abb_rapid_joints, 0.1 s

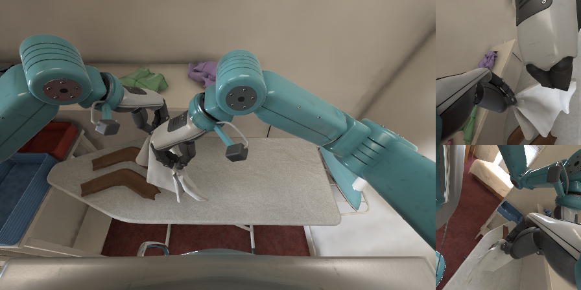R joints 59 12 -63 115 69 -79 2, 296 85 1219, -6 6 -100, 3 100 6, 0, tips 17 43 122, 16 57 125, 5 41 123. L joints 49 44 -42 130 59 -90 26, 388 151 1220, -5 6 -100, -78 62 7, 0, tips 19 -45 122, 21 -58 124, 4 -47 125. Torso joints 530. Base. Head 0 54. Camera 90 0 1577, 58 0 -81, 0 -100 0
T_ROB_R: MoveAbsJ [59.0,12.2,-62.6,115.0,68.8,-78.6,2.3], vmax, fine, tool0;
T_ROB_R: g_MoveTo 0.0;
T_ROB_R: Set_thumb [16.8,42.9,122.3];
T_ROB_R: Set_index [16.3,57.3,124.6];
T_ROB_R: Set_middle [4.7,41.0,122.7];
T_ROB_L: MoveAbsJ [48.8,44.2,-42.3,129.8,58.5,-90.4,26.2], vmax, fine, tool0;
T_ROB_L: g_MoveTo 0.0;
T_ROB_L: Set_thumb [18.7,-44.7,122.4];
T_ROB_L: Set_index [20.9,-58.3,123.7];
T_ROB_L: Set_middle [4.4,-47.1,124.6];
Set_torso [529.7];
Set_base [0.0,0.0,0.0];
Set_head [-0.1,54.4];

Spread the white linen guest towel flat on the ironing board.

T_ROB_R: MoveAbsJ [60.0,10.3,-63.7,114.4,65.7,-79.4,5.8], vmax, fine, tool0;
T_ROB_R: Set_thumb [18.9,65.4,110.5];
T_ROB_R: Set_index [19.6,38.6,117.2];
T_ROB_R: Set_middle [5.1,36.2,119.6];
T_ROB_L: MoveAbsJ [48.8,44.5,-41.6,126.7,62.1,-86.7,18.3], vmax, fine, tool0;
T_ROB_L: Set_thumb [19.4,-68.4,110.1];
T_ROB_L: Set_index [20.0,-43.9,117.5];
T_ROB_L: Set_middle [4.9,-39.2,119.6];
Set_base [0.0,0.2,0.0];
